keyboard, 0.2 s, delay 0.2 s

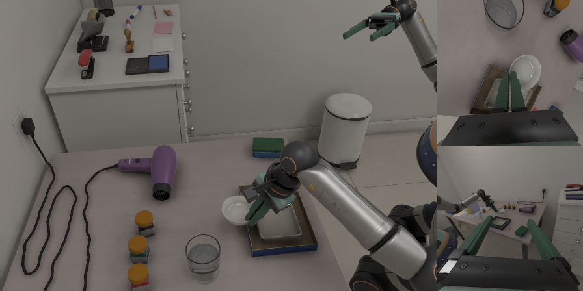R 402 445 1062, -77 12 -62, -58 25 77, 80. L 62 665 569, -33 93 18, -58 -35 74, 4. Camera 755, -1 62 78, 100 2 0

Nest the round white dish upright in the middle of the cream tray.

L> d28 f11 w12 e4 x4
